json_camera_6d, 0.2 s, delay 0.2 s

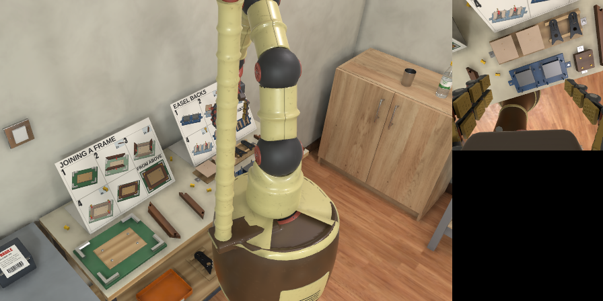R 18 -115 1748, -3 78 63, 88 -28 39, 119. Base. Camera 1299, 3 -77 -64
{"arm": {"position": [0.018, -0.115, 1.748], "rotation": [-0.479, -0.560, 0.676, 0.878, -0.281, 0.389], "gripper": 0.119}, "base": [0.000, 0.000, 0.000]}

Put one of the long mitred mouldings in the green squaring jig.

{"arm": {"position": [0.103, -0.100, 1.842], "rotation": [-0.572, -0.533, 0.624, 0.820, -0.346, 0.457], "gripper": 0.061}, "base": [0.000, 0.000, 0.000]}
